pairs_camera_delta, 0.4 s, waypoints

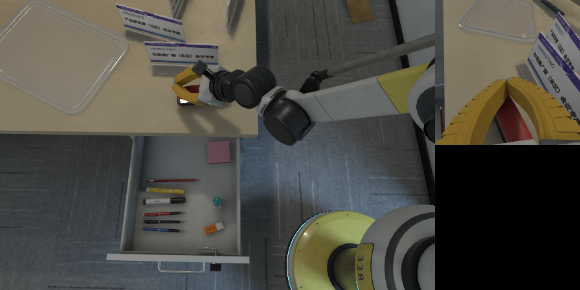R -107 -161 845, -70 -15 69, 24 -97 3, 0. Camera 1028, -1 -34 -94

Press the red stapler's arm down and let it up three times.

position x=-3 y=+8 z=+26 rotation rx=-0.1 ry=+0.3 rz=-0.2
